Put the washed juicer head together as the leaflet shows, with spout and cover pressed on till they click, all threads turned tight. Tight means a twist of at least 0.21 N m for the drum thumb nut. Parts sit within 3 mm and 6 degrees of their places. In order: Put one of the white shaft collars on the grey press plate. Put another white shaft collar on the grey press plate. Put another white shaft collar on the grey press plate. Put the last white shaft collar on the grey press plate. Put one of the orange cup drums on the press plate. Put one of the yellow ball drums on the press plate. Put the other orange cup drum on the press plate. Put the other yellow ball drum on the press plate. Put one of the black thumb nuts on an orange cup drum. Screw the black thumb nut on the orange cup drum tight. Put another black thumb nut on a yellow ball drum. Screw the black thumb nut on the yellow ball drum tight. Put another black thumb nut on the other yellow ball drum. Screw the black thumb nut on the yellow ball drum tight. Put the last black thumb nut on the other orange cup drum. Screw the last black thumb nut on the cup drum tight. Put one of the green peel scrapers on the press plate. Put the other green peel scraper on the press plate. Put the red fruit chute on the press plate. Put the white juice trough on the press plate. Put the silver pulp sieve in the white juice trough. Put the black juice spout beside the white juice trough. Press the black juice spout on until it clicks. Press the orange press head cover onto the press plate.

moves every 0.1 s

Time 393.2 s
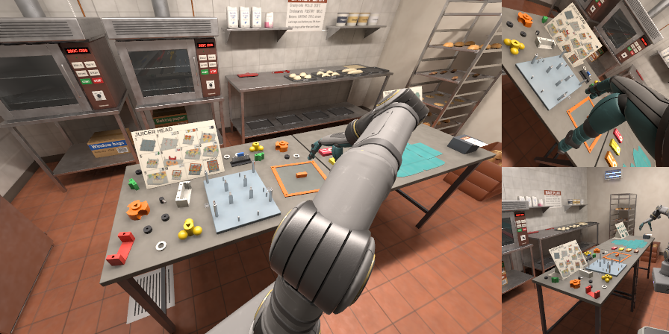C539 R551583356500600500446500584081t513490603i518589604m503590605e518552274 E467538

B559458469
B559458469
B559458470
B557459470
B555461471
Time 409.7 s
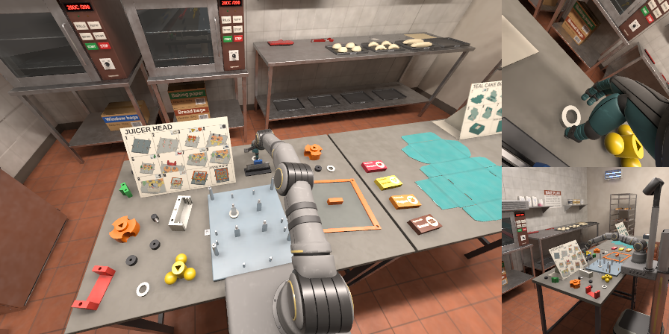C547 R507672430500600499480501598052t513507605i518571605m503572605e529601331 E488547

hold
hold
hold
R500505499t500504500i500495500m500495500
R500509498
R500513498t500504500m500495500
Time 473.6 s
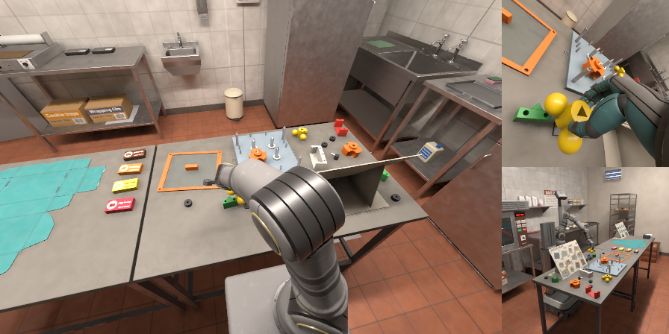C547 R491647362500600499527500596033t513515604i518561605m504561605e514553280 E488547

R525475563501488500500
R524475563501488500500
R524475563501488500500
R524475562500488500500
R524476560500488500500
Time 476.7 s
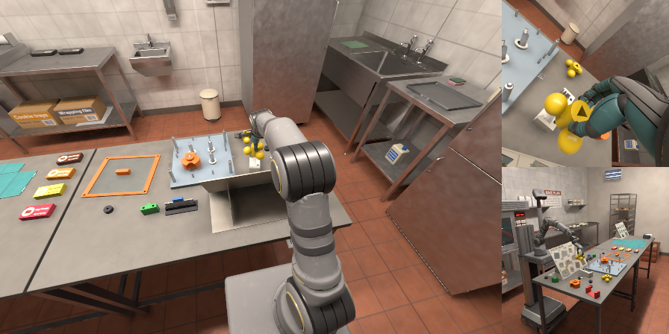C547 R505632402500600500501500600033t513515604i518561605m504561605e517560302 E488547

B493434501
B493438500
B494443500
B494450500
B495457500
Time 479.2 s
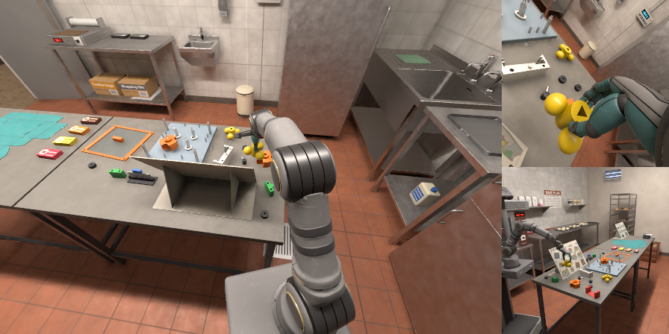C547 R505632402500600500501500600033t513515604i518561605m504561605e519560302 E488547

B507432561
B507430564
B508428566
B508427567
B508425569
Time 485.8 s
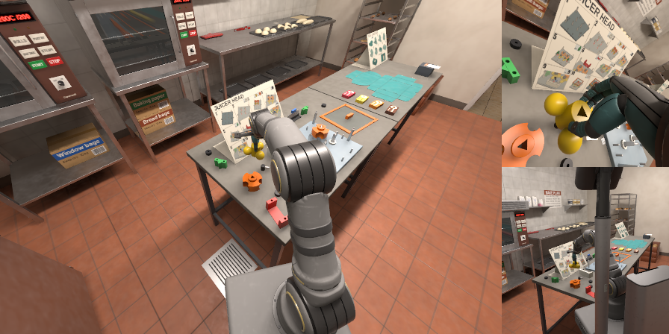C547 R505632402500600500501500600033t513515604i518561605m504561605e521560302 E488547

B502428564
B502431562
B501433560
B501436557
B501439554
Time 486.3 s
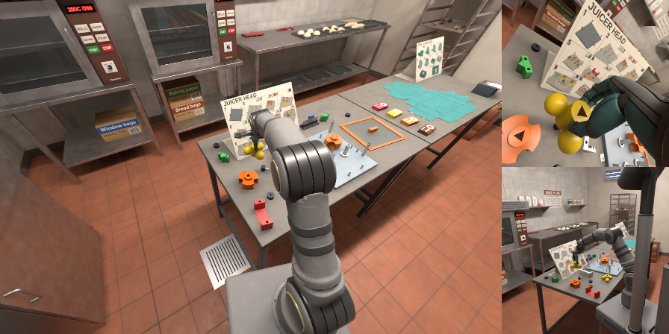C547 R505632402500600500501500600033t513515604i518561605m504561605e521560303 E488547

B501442552
B500445549
B500449546
B500453542
B500457538
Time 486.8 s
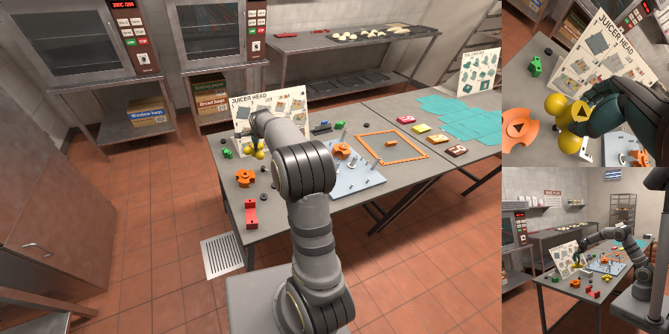C547 R505632402500600500501500600033t513515604i518561605m504561605e521560302 E488547

B500461535
B500465531
B500470527
B500475522
B500480518
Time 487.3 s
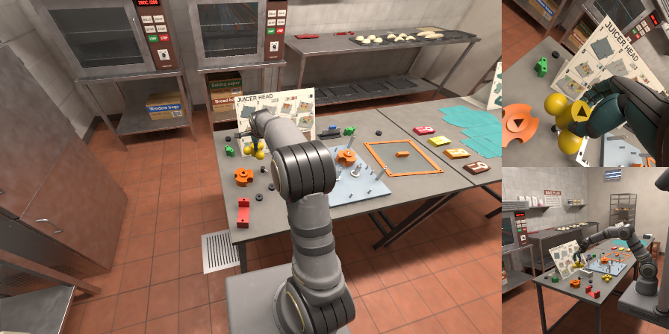C547 R505632402500600500501500600033t513515604i518561605m504561605e521560302 E488547

B499484514
B499489510
B500494505
hold
hold
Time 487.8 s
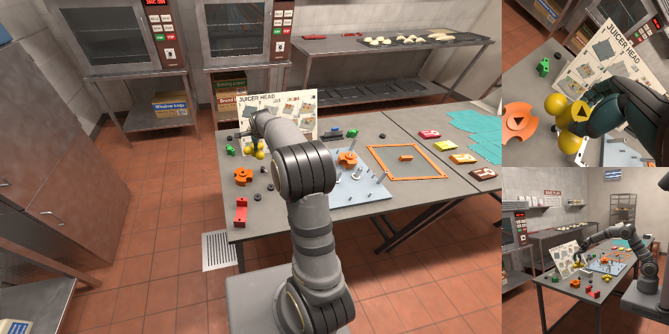C547 R505632402500600500501500600033t513515604i518561605m504561605e521560302 E488547

hold
hold
hold
R513500499500501500500
R528502498500502500500
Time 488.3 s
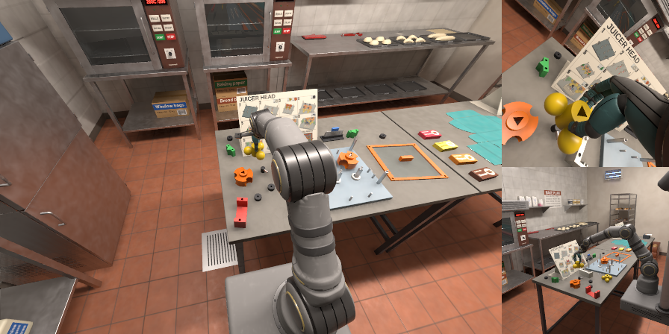C547 R507632402500600500501500600033t513515604i518561605m504561605e521560302 E488547

R547503497500504500500
R561505497500505500500
R570506496500506500500
R573506496500506500500
R575506495500506500500
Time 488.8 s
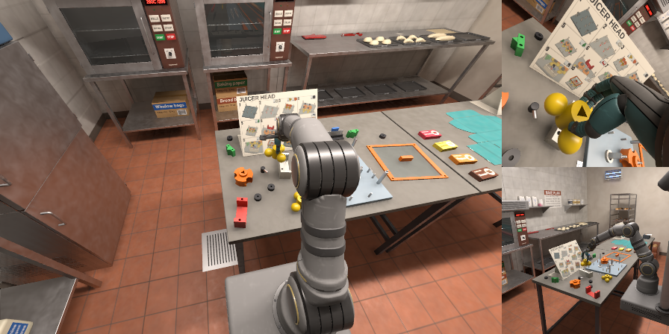C547 R531634401500600500508500600033t513515604i518561605m504561605e529558301 E488547

R575506495500506500500
R575506496500506500500
R575506496500506500500
R575506496500507499500
R575506495500507499500
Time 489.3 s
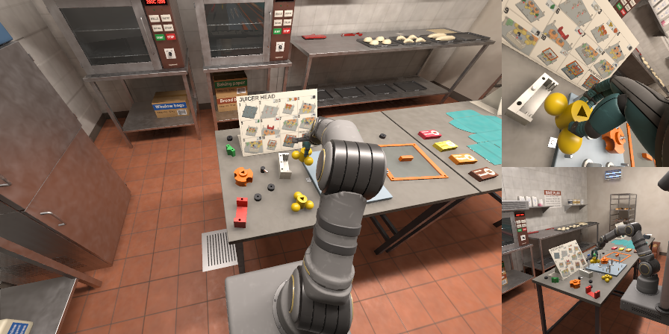C547 R560637399500600500517500599033t513515604i518561605m504561605e539559302 E488547

R575506495500507499500
R575506495500506500500
R575506495500506500500
R575506495500506500500
R575506495501506500500
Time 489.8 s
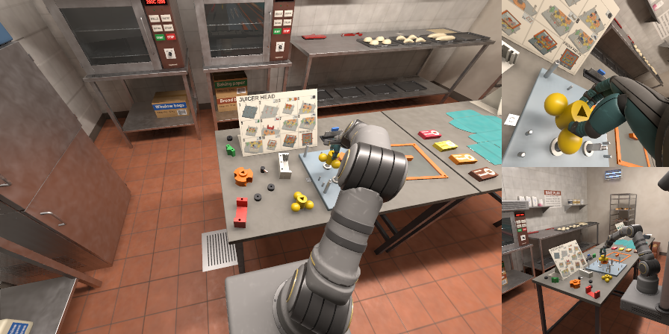C547 R589639397500600500525500597033t513515604i518561605m504561605e551564305 E488547

R575506495501506500500
R574506496501506500500
R572506496500506499500
R562505496500506499500
R549504496
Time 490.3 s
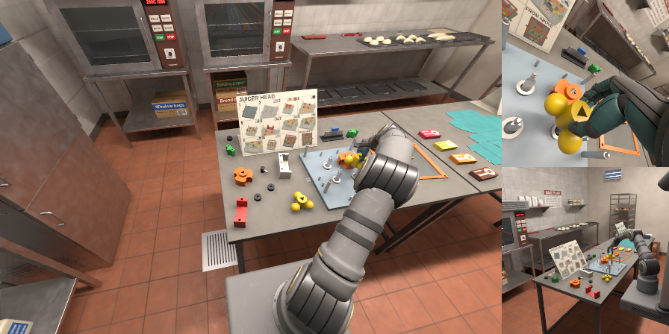C547 R617642395500600500533500595033t513515604i518561605m504561605e564574309 E488547

R530502497
hold
R505499500
Ri498490498m501495499
hold
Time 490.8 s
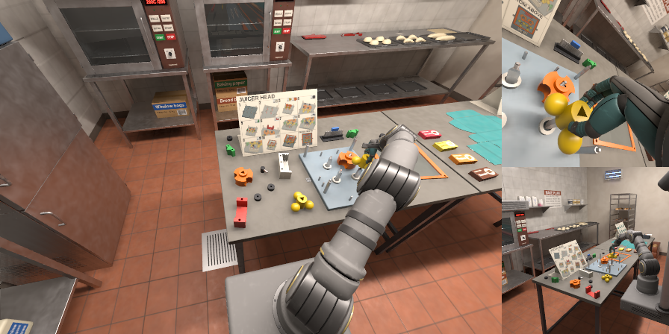C547 R622642395500600501534499594033t513515604i517561605m504561605e568578309 E488547

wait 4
R499499501
hold
hold
hold
R499500500
R499502500500500499500
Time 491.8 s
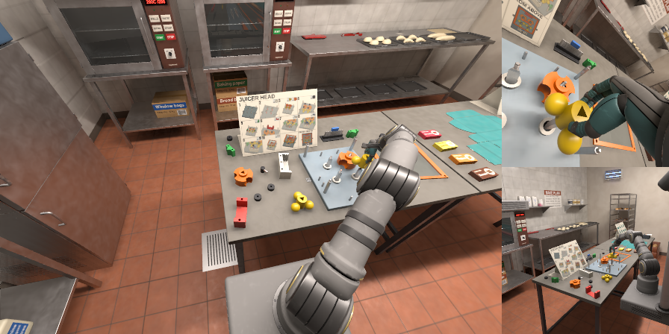C547 R622642395500600501534499594033t513515604i517561605m504561605e568578310 E488547

R499507500
R499512500
R499516500
R500518500
R500520500
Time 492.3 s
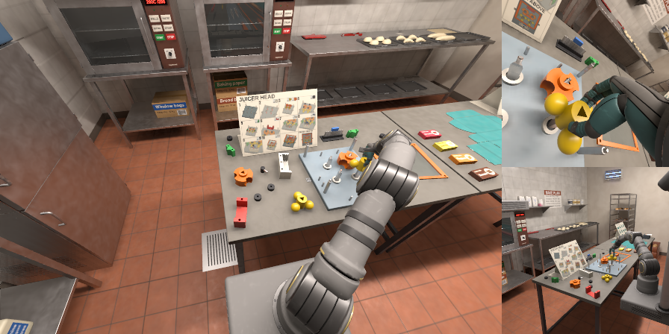C547 R622648395501600501534499594033t513515604i517561605m504561605e568579310 E488547

R500522500
R500526500
R500528500
R500525500
R499520500
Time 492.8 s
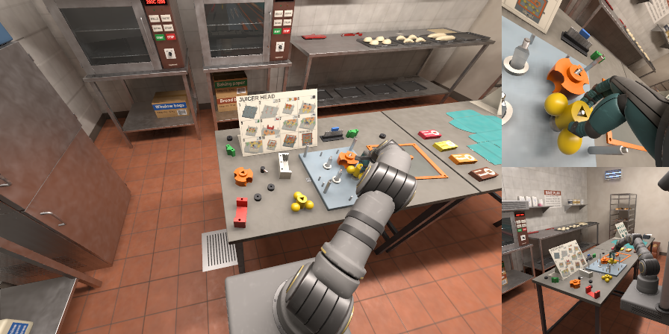C547 R622658395501600501534499594033t513515604i517561605m504561605e570583311 E488547

R499512500
hold
hold
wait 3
R500499500t500507499i500495499m500498499
R500498500t500499500i500499500m500499500
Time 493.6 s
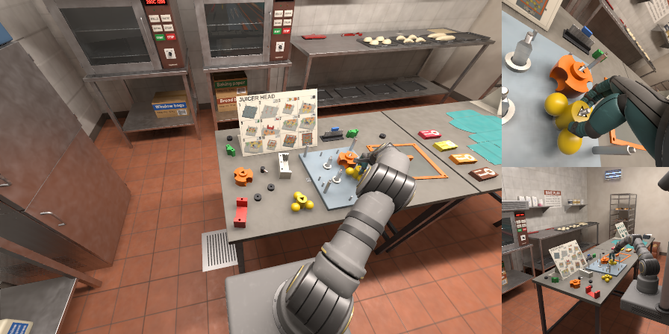C547 R622660395501600501534499594034t513515604i517562605m504562605e571584312 E488547

Ri500501500m500501500
R500496500t500499500i500502500m500502500
R500487500t500499500i500503500m500503500
R498476501t500501500i499500500m500501500
R487470503500501500500t500495500i500505500m500506500
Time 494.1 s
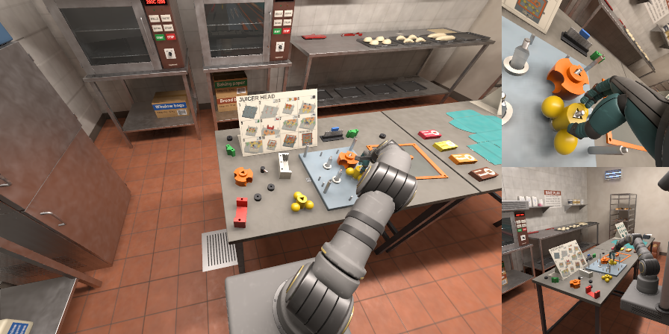C547 R622656395501600501534499594038t512513604i516564605m504564605e570583311 E488547

R472471505500503500500t500493500i500508500m500508500
R453480506500505500500t500494500i501508500
R438489505500507500500
R428496504500508501500
R424500502500509501500
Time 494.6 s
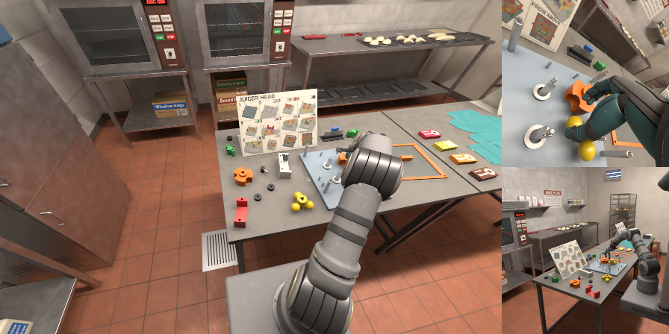C547 R605650397501600501540499592052t512507604i517572605m504572605e558572311 E488547

R423502501500509501500m499500500
R422504501500509500500
R422505501499509500500
R422505501499509500500
R422505501500509501500
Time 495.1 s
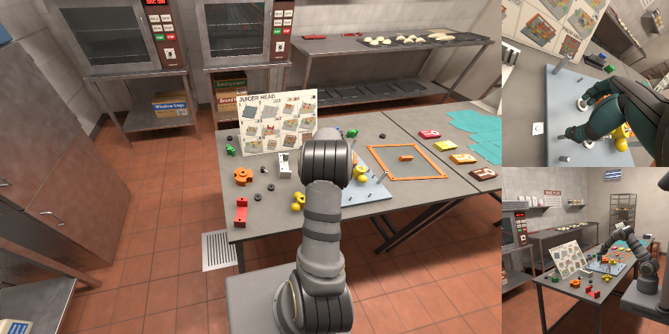C547 R572651397501600500552499586053t512507604i517572605m503572605e534566312 E488547

R422505500500509501500
R422505500500509500500
R421505500500509500500
R421505500500509500500
R421505500500509500500
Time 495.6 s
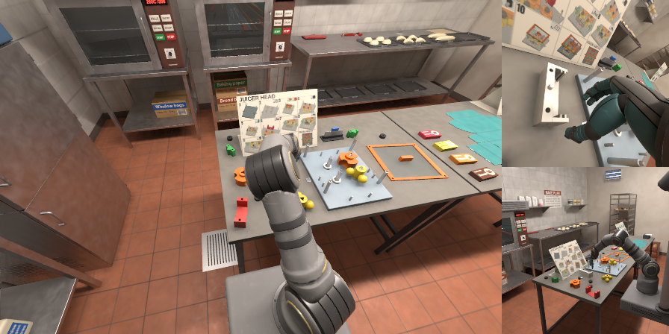C547 R541654397500600500562500578053t512507604i517572605m503572605e510569309 E488547

R422505500500509500500
R422505500500509500500
R422505499500509500500
R422506499500509500500
R423506499500509501500
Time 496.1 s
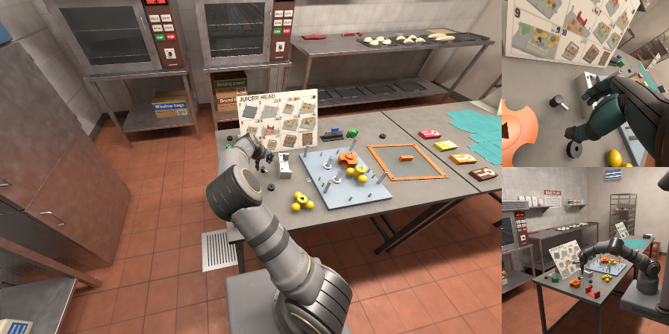C547 R511656397500600500571500570053t512507604i517572605m503572605e493578305 E488547

R427508499500508501500
R441513499500507501500
R459518499
R477515499
R490509500500501500500
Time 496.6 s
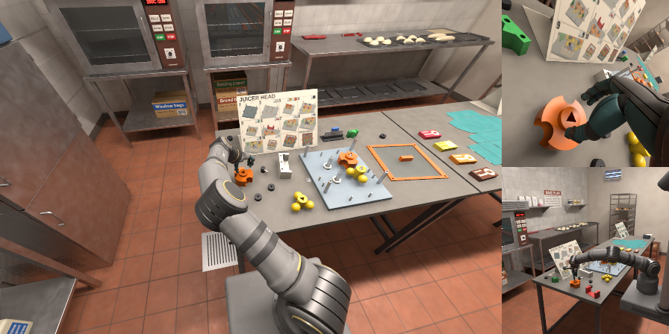C547 R492661397500600500576500565053t512507604i517572605m503572605e486589304 E488547

hold
hold
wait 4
R502500500
hold
R502499500
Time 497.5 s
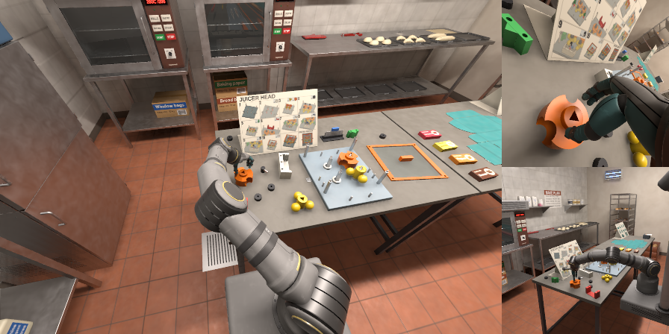C547 R491661397500600500576500564053t512507604i517572605m503572605e485589304 E488547

hold
hold
R502506500t500505500i501495500m500495500
R502512499
R502516499t500505500i500495500m500495500
R502516499t500505500i500495500m500495500
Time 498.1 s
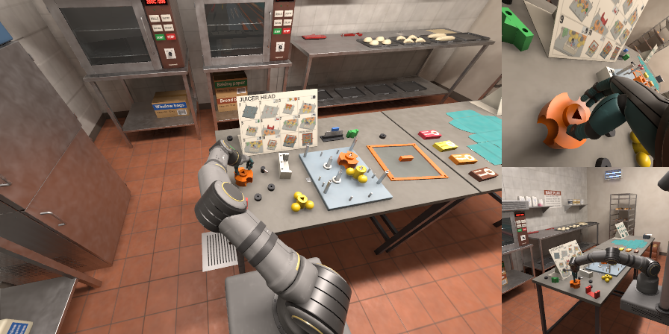C547 R492665397500600500577500564043t512511604i518567605m503567605e485590305 E488547

R501512500t500504500i500495500m500495500
Rt500504500i500495500m500495500
Rt500499500i500495500m500495500
Ri500495500m500495500
Rt500503500i500499500m500499500
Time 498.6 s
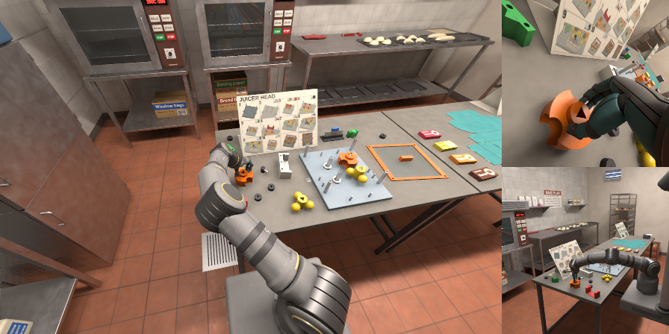C547 R492667397500600500576500564036t512512604i518561605m503560606e484592305 E488547

Rt501510499i500497499m500500499
Rt501516498i500495499m500499499
R501498500i499493499m500497499
R501492500t501514497i499491498m501494499
R501485500t501514497i499490498
R501480500
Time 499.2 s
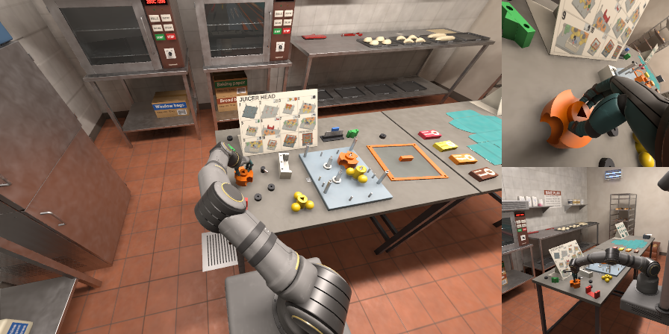C547 R492666397500600500576500564033t513516604i518561605m503561605e485591305 E488547

R501479500
R501484500
hold
hold
hold
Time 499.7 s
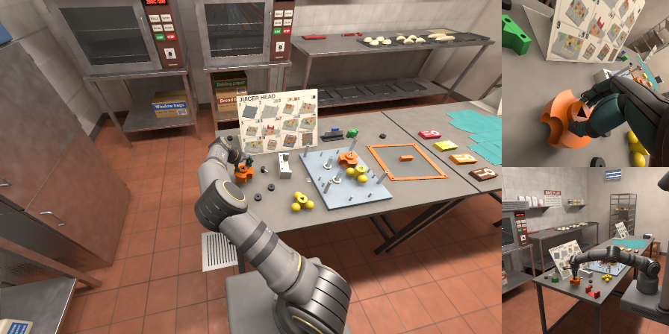C547 R492660397500600500576500564033t513516604i518561605m504561605e485588304 E488547

hold
R513494502500498500500
R527490504500496500500
R545484507500494500500
R557480509500492500500e520475503
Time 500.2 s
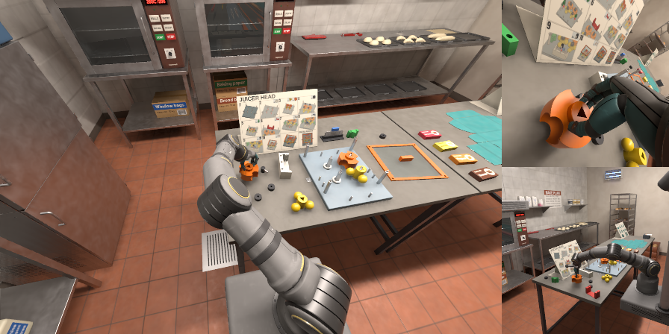C547 R500657398500600500574500568033t513516604i518561605m504561605e488585304 E488547

R565477510500491500500e525473505
R570476510500490500500
R572476510500490500500
R573478510500489499500
R573482510500489499500
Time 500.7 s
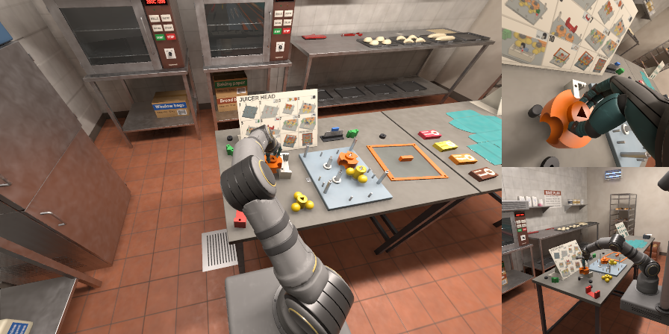C547 R524650402500600500565500576033t513516604i518561605m504561605e499575307 E488547

R573485510501489499500
R573487511501489500500
R574487511501489500500
R574487511500489499500
R574487511500489499500
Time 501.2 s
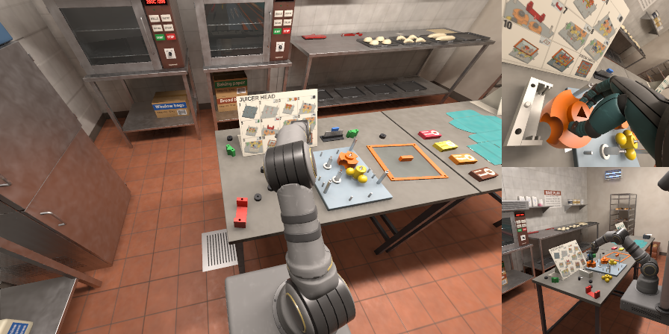C547 R555644406501600500551499586033t513516604i518561605m504561605e519569312 E488547

R574488510500489499500
R574488510501490500500
R574491510501490500500
R572494510501490500500
R563498508501491500500
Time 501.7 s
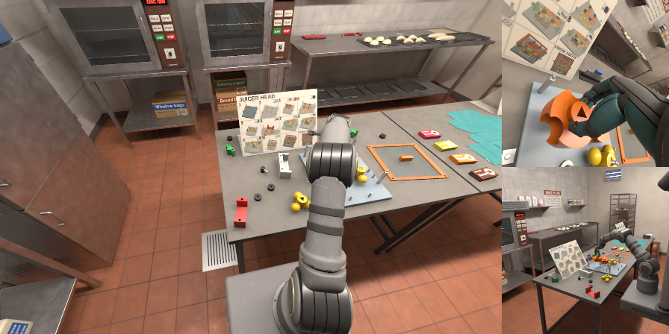C547 R583641411501600500539499592033t513516604i518561605m504561605e541572317 E488547

R550501506501493500500
R532502504
hold
R506500501500499499500
hold
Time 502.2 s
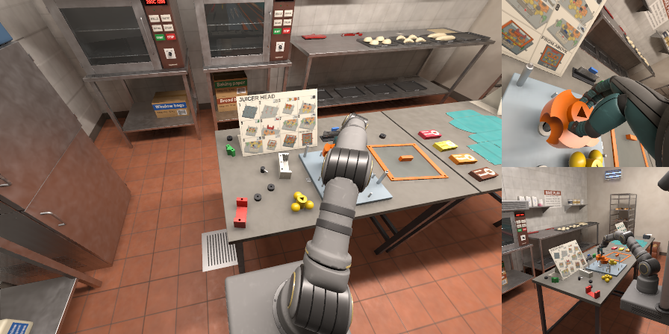C547 R594642412501600501534499594033t513516604i518561605m504561605e550577319 E488547

hold
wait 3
R499499499
hold
R498499500
R499499500
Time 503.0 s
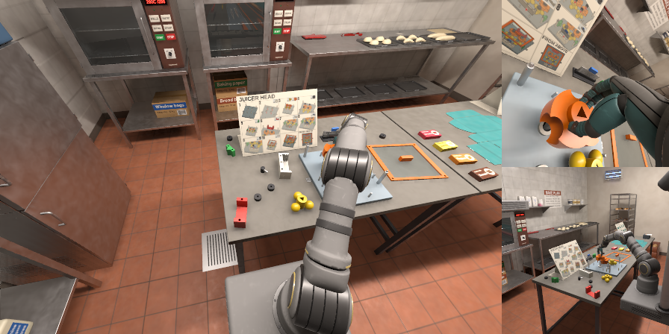C547 R593642412502600501534499594033t513516604i518561605m504561605e550577319 E488547

hold
hold
R500500500
R500502500
R500507500
R500512499
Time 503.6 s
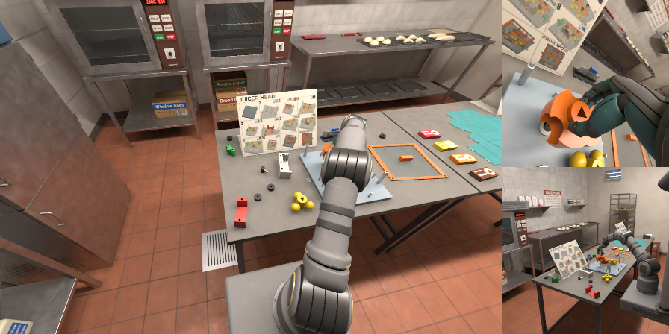C547 R593643412502600501534499594033t513516604i518561605m504561605e550577319 E488547

R500516499
R500518499
R500520500
R500522500
R499525500
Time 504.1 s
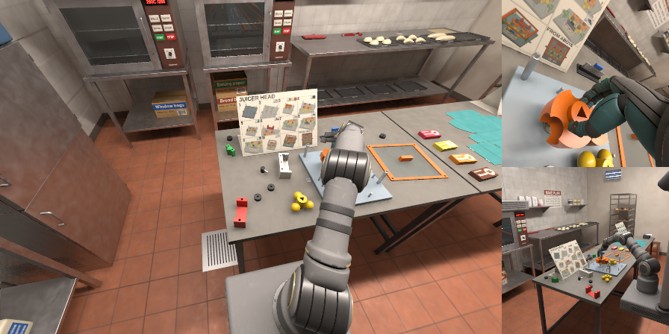C547 R593650412502600501534499594033t513516604i518561605m504561605e551580320 E488547

R499528500
R499526500
R500520500
R500512500t500514497i500491498m499494498
hold
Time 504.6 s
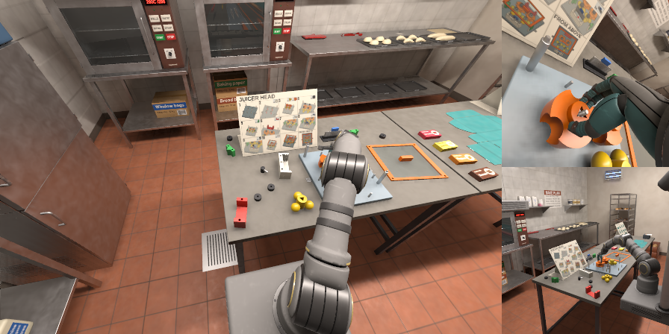C547 R593659412502600501534499594033t513516604i518561605m503561605e552583321 E488547

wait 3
Rt500511498i500494499m501496499
R500499500t500504500i500498500m500499500
Rt500499500i500501500m500501500
R500497500t500499500i500501500m500501500
R500487499t500498500i500502500m500502500
R501477497499499500500t500501500i500499500m500500499
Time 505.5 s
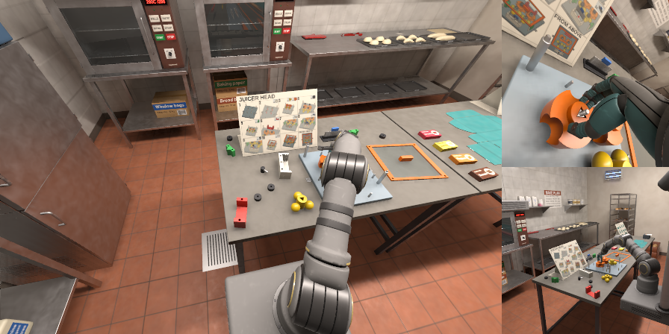C547 R593659412502600501534499594037t512513604i518563605m503563606e552583321 E488547

R504470487499495500500t500497500i500503500m500503500
R507471474499490500500t500492500i500509500m500509500
R511478457500484501500t500493500
R511485444500480501500m501506500
R508491436500477501500
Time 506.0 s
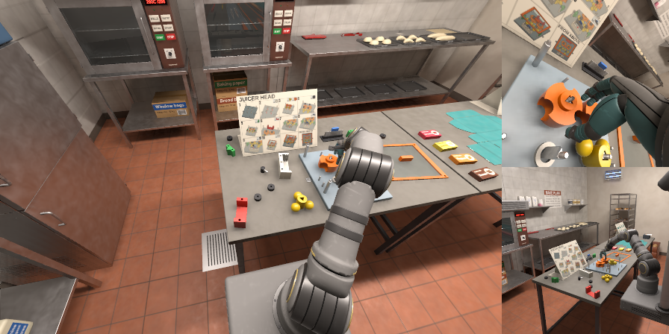C547 R596649401501600500521499598052t512507605i518571606m503571605e557572312 E488547

R503493432500475500500
R494495432499474500500e513472451
R484495433499474500500e504474454
R471496438499474501500e494476459
R460497445499474501500
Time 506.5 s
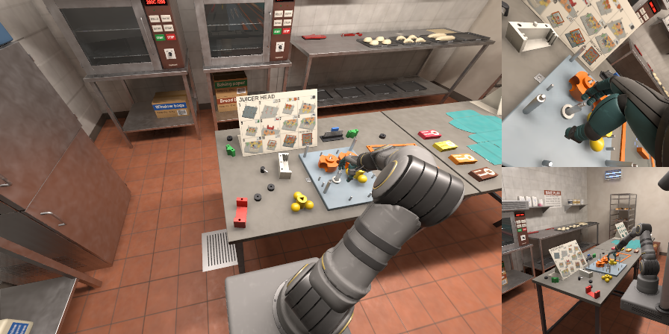C547 R593647375502600500488500599052t512507604i518572605m503572605e562561292 E488547

R449501456499474501500
R441506466499474501500
R436514476499474502500
R434520484499475502500
R433525491500475501500
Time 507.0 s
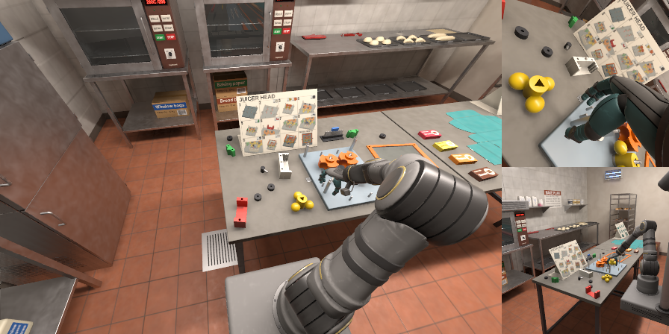C547 R572650362501600500454500589052t512507604i518572605m503572605e557555285 E488547

R436527497500477501500
R450529500500482501500
R466528501500488501500
R481520501
hold
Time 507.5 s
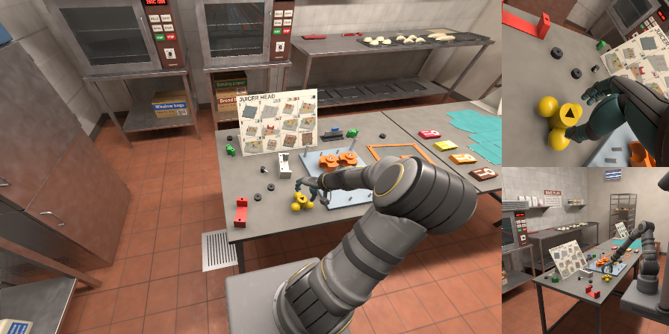C547 R553661361500600500435500576052t512507604i518572605m503572605e559558289 E488547

R497504500500499500500
hold
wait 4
R501500501
hold
hold
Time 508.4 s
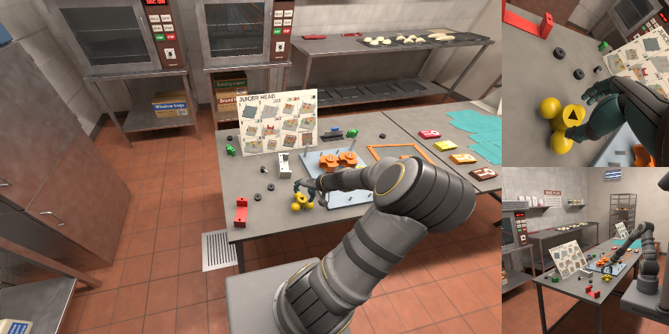C547 R552662361500600500435499576052t512507604i518572605m503572605e560559290 E488547

hold
R500506500t501504500i500498500m500497500
R500511500t501506500i500495500m500495500
R500516500m500495500
R500516500t500505500i500495500m500495500
R500512500t500504500i500495500m500495500
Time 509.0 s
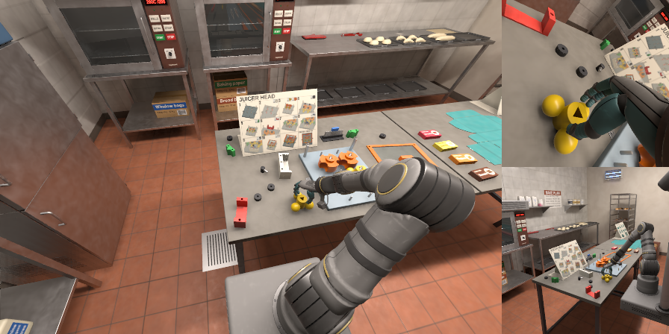C547 R552666361499600500435499576042t513512605i518567606m503567605e562561291 E488547

Rt500504500i500495500m500495500
Rt500504500i500494500m500495500
Rt500499500i500494500m500495500
Rt500502500i499498500m500499500
Rt500509499i499496499m500499499
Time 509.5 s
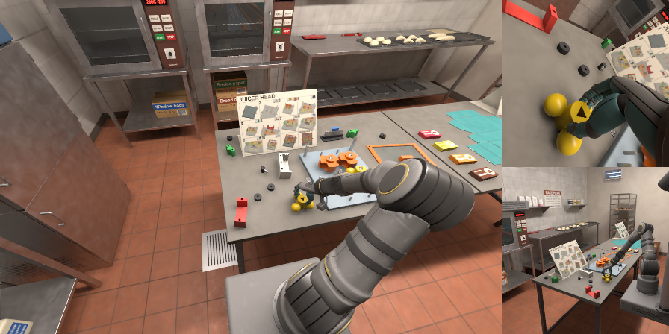C547 R552667361500600500435499576036t513513605i518561606m503561606e563562292 E488547

Rt501516497i499494498m500498499
R500499501i500493498m500497499
R500492501t501515497i500490498m500494499
R500485501
R500480500
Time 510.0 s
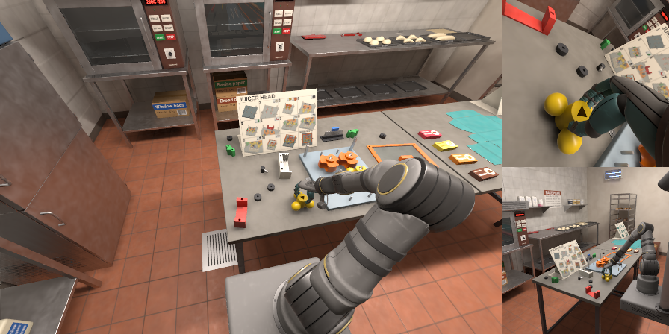C547 R553665361500600500435499576033t513516604i518561605m503562606e562561291 E488547

R500480500
R500485500
hold
hold
hold
